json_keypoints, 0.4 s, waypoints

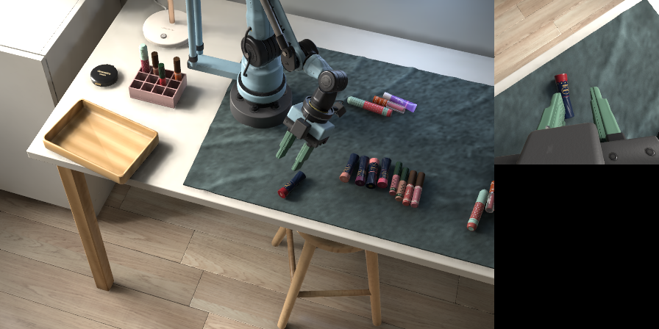R 209 131 87, 39 -28 -88, -41 -90 10, 36. Camera 1187 326 1327, -59 -18 -79, -31 95 1
{"arm": {"points": [162.4, 164.8, 192.0, 220.6, 156.7, 83.7, 197.4, 106.1, 89.5]}}

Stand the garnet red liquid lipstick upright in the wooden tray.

{"arm": {"points": [153.1, 180.3, 184.8, 215.8, 180.3, 78.7, 191.3, 130.0, 79.0]}}
